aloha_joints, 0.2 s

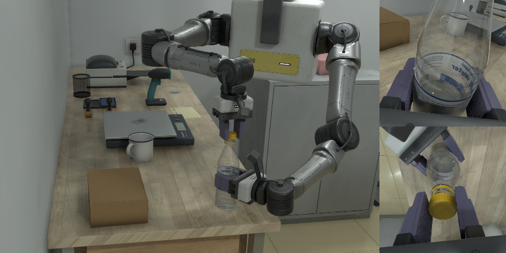R joints 88 12 -90 79 88 -90 -154, 569 6 224, 0 0 -100, 66 -75 0, 30. L joints 46 9 -45 46 -53 86 -100, 567 0 91, -33 -94 0, -94 33 -1, 56. Torso joints 433. Base. Camera 1784 320 707, -88 -31 -35, -35 94 3
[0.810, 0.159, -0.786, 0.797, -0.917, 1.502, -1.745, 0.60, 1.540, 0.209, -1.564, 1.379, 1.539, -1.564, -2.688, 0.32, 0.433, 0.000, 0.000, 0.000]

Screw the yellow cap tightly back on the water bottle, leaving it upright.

[0.809, 0.159, -0.786, 0.798, -0.918, 1.501, -1.744, 0.57, 1.531, 0.208, -1.567, 1.377, 1.533, -1.558, -2.690, 0.25, 0.433, 0.000, 0.000, 0.000]
